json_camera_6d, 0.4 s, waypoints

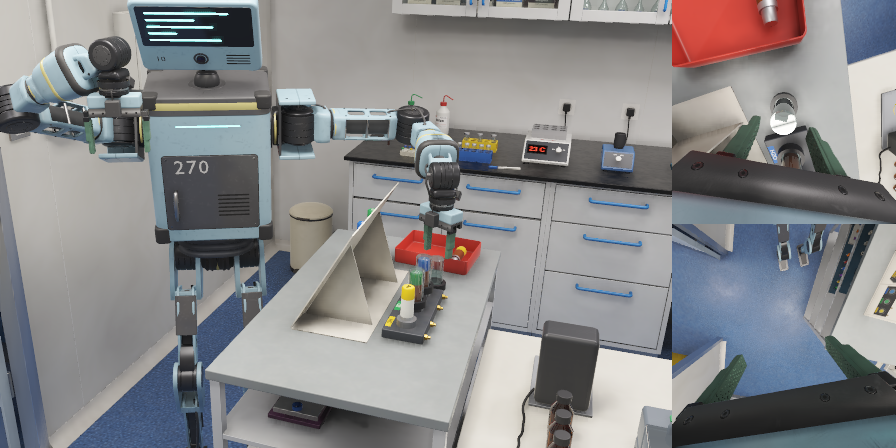R -491 -175 1572, -1 93 36, 99 -4 13, 110. L 273 69 1854, -2 93 37, 65 29 -70, 64. Base. Camera 840, 1 -93 -36
{"right": {"position": [-0.491, -0.175, 1.572], "rotation": [-0.140, -0.360, 0.922, 0.990, -0.041, 0.134], "gripper": 0.110}, "left": {"position": [0.273, 0.069, 1.854], "rotation": [0.761, -0.224, 0.609, 0.648, 0.291, -0.704], "gripper": 0.064}, "base": [0.000, 0.000, 0.000]}

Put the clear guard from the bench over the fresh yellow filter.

{"right": {"position": [-0.491, -0.175, 1.572], "rotation": [-0.140, -0.360, 0.922, 0.990, -0.041, 0.135], "gripper": 0.110}, "left": {"position": [0.272, 0.143, 1.882], "rotation": [0.761, -0.224, 0.609, 0.649, 0.290, -0.703], "gripper": 0.064}, "base": [0.000, 0.000, 0.000]}
